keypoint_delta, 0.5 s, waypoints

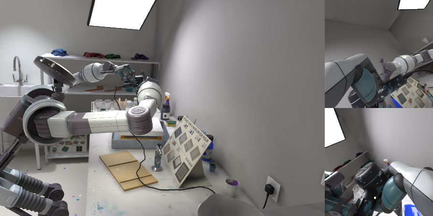R -143 384 1819, -70 46 55, 61 -2 80, 62, tips 20 17 153, 30 99 154, 5 99 155. L -192 312 1755, 63 63 -46, -49 78 40, 0, tips 30 -54 100, 26 -59 153, 9 -54 93. Base. Camera 1560, 2 27 96, 100 -8 0

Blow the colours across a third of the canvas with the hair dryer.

R499498499510499511492500487t508546488i499469493m500480495 L483459535499500500500500500t500499500i500500500m500500500 B500500500
